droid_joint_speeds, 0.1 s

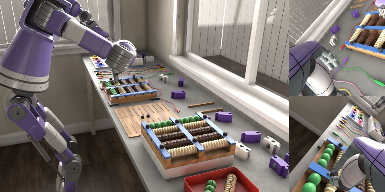R joints 79 31 -87 110 68 -50 -15, 358 49 88, 0 0 -100, 0 100 0, 4, tips 15 33 124, 16 57 126, 6 45 62, -11 43 56. L joints 58 107 -63 126 96 -25 -14, 350 359 196, 0 0 -100, -86 51 0, 61, tips 15 -9 124, 21 -85 125, 4 -85 125, -12 -85 122. Torso joints 467. Base. Camera 41 -1385 611, 29 87 -39, 95 -32 -1

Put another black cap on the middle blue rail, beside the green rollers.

[-0.09, -0.13, -0.04, -0.16, -0.10, 0.07, -0.02, 1.00, 0.000, 0.000, 0.000, 0.000, 0.000, 0.000, 0.000, 0.000, 0.000, 0.000, 0.000, 0.000, 0.00, 0.00, -0.01, -0.02, 0.03, 0.00, -0.03, 0.37, 0.000, 0.000, 0.000, 0.000, 0.000, 0.000, 0.000, 0.000, 0.000, 0.000, 0.000, 0.000, 0.000, 0.000, 0.000, 0.00]
